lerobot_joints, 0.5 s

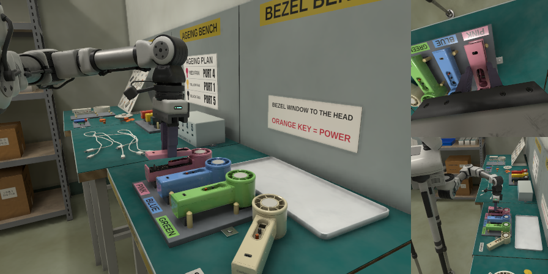R joints -61 91 85 131 82 96 129, 580 -26 95, -8 2 -100, 35 94 0, 33. Torso joints 602. Base. Camera 182 -522 290, 70 66 -26, 68 -73 -4
{"j1.pos": -60.7, "j2.pos": 91.4, "j3.pos": 84.6, "j4.pos": 131.5, "j5.pos": 81.6, "j6.pos": 95.9, "j7.pos": 129.1, "grip.pos": 30, "t1.pos": 602.4, "forward.pos": 0.0, "left.pos": 0.0, "turn_left.pos": 0.0}

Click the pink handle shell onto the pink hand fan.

{"j1.pos": -61.2, "j2.pos": 90.7, "j3.pos": 86.1, "j4.pos": 131.8, "j5.pos": 83.2, "j6.pos": 95.3, "j7.pos": 129.5, "grip.pos": 20, "t1.pos": 602.4, "forward.pos": 0.1, "left.pos": 0.0, "turn_left.pos": 0.0}
